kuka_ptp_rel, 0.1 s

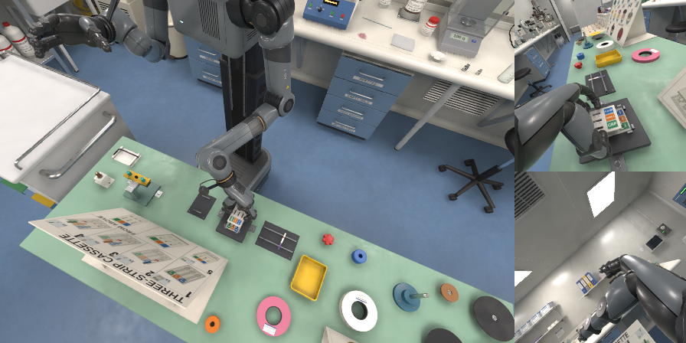R joints 3 15 -35 137 -33 -29 115, 487 -12 504, 50 86 11, 78 -50 38, 96, tips 17 -13 122, 29 106 124, 6 107 125, -18 107 121. L joints -5 15 -12 99 -25 -94 126, 466 390 34, 33 6 -94, 31 -95 5, 25, tips 17 -18 108, 27 -75 109, 6 -44 70, -13 -41 62. Torso joints 773. Camera 683 572 825, -44 -25 -87, -56 83 5

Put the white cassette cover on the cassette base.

L: PTP_REL {A1 0.69, A2 -0.03, A3 0.06, A4 -1.06, A5 0.12, A6 0.36, A7 0.14}
L: GRIP(10.2)
